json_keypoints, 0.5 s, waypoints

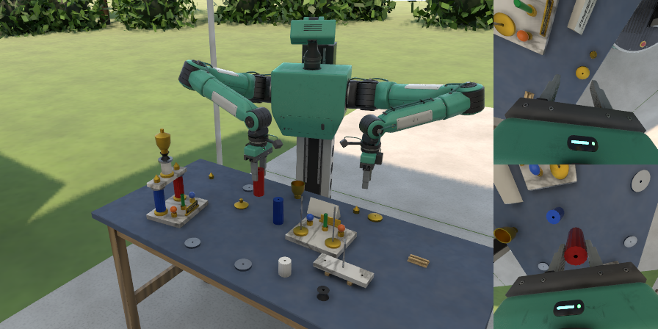R 602 -74 210, 0 0 -100, 96 -29 0, 38. L 465 291 169, 0 0 -100, -100 7 0, 60. Base. Camera 1886 344 869, -86 -31 -42, -33 95 -3
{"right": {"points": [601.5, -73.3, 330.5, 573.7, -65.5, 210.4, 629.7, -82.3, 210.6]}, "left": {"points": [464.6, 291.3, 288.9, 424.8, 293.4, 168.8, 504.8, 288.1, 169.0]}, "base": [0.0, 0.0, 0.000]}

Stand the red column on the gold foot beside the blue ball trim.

{"right": {"points": [631.7, 85.4, 389.0, 609.5, 93.6, 268.9, 655.7, 78.3, 269.2]}, "left": {"points": [455.1, 304.0, 292.7, 415.0, 305.3, 172.7, 495.0, 301.6, 172.7]}}
